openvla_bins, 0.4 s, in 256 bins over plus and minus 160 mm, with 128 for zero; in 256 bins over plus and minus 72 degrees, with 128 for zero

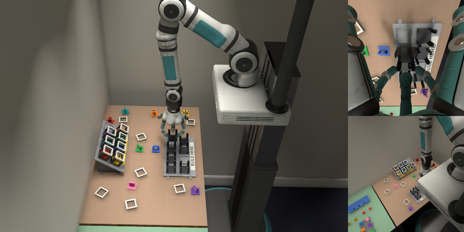R -5 83 1821, -2 75 66, 58 55 -60, 97, tips 0 -119 127, 111 -36 129, 18 24 148, 12 -17 93, -28 -9 148. Base. Camera 2219, 3 -76 -65

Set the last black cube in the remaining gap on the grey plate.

165 179 95 128 128 128 132 128 128 128 128 128 128 128 128 128 128 128 128 128 128 128 128 128 128
